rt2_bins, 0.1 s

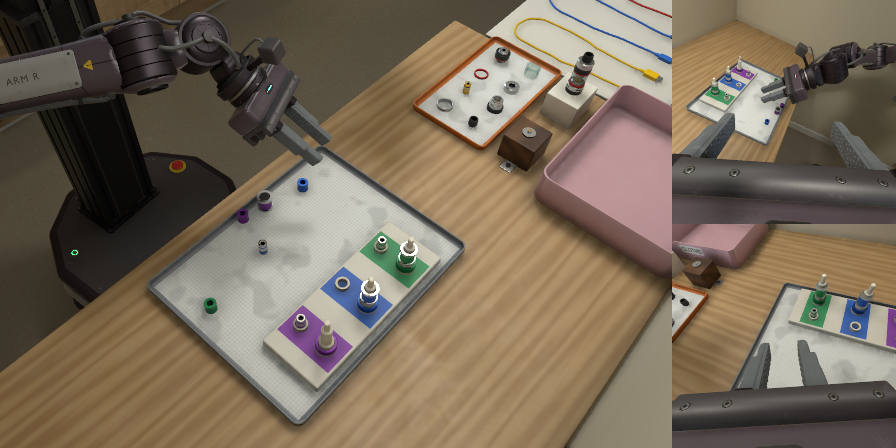R 592 -44 133, 73 25 -64, 32 -95 0, 30. L 534 185 317, 7 -89 -45, -96 -18 21, 110. Camera 952 -529 790, -32 49 -81, 81 59 4

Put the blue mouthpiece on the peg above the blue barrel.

0 122 130 112 128 128 131 185 128 128 128 128 128 128 0
